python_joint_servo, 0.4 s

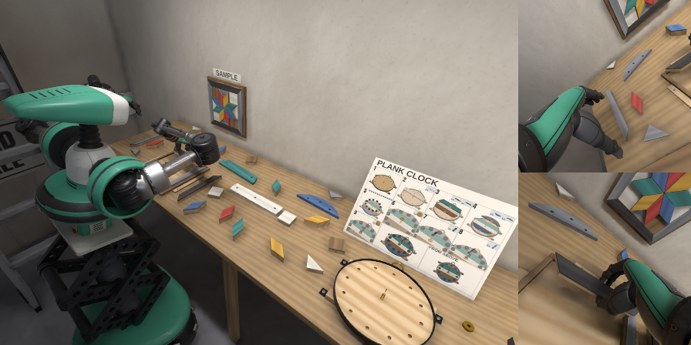R joints 111 12 -96 103 59 -86 94, 495 85 50, 1 0 -100, 100 -1 1, 25, tips 15 30 124, 24 70 125, 5 71 125, -10 43 56, -22 41 51. L joints 119 106 -76 124 92 -82 19, 405 416 187, 1 0 -100, -100 0 -1, 96, tips 15 12 123, 21 -106 124, 4 -106 125, -13 -107 122, -28 -104 102. Torso joints 173. Base. Camera -170 -952 764, 63 53 -57, 65 -76 2
right.servo_j([1.933, 0.216, -1.668, 1.805, 1.036, -1.507, 1.638])
right.gripper.move(0.025)
right.move_thumb(0.015, 0.030, 0.124)
right.move_index(0.024, 0.070, 0.125)
right.move_middle(0.005, 0.071, 0.125)
right.move_ring(-0.010, 0.043, 0.056)
right.move_little(-0.022, 0.041, 0.051)
left.servo_j([2.072, 1.848, -1.319, 2.170, 1.597, -1.428, 0.334])
left.gripper.move(0.096)
left.move_thumb(0.015, 0.012, 0.123)
left.move_index(0.021, -0.106, 0.124)
left.move_middle(0.004, -0.106, 0.125)
left.move_ring(-0.013, -0.107, 0.122)
left.move_little(-0.028, -0.104, 0.102)
torso.move(0.173)
base.move(0.000, 0.000, 0.000)

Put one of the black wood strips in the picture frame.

right.servo_j([1.915, 0.216, -1.684, 1.813, 1.014, -1.500, 1.654])
right.gripper.move(0.010)
right.move_thumb(0.015, 0.039, 0.122)
right.move_index(0.023, 0.066, 0.125)
right.move_middle(0.005, 0.066, 0.124)
right.move_little(-0.021, 0.041, 0.051)
